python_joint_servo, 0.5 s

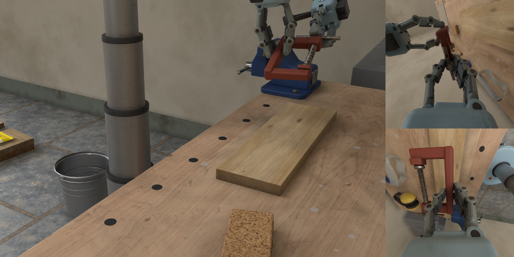R joints 29 -7 82 0 -102 -94, 554 -166 187, 15 11 -98, -98 -12 -16, 17. L joints 50 -10 17 74 -67 -38, 606 -90 204, 14 -95 -28, 29 31 -90, 18. Torso joints 691. Camera 867 -1009 393, -48 78 -39, 85 52 0
right.servo_j([0.506, -0.117, 1.423, 0.005, -1.776, -1.647])
right.gripper.move(0.017)
left.servo_j([0.872, -0.174, 0.292, 1.296, -1.170, -0.660])
left.gripper.move(0.018)
torso.move(0.691)

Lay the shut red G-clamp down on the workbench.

right.servo_j([0.502, -0.118, 1.434, 0.004, -1.778, -1.648])
right.gripper.move(0.001)
left.servo_j([0.880, -0.174, 0.279, 1.299, -1.168, -0.664])
left.gripper.move(0.038)
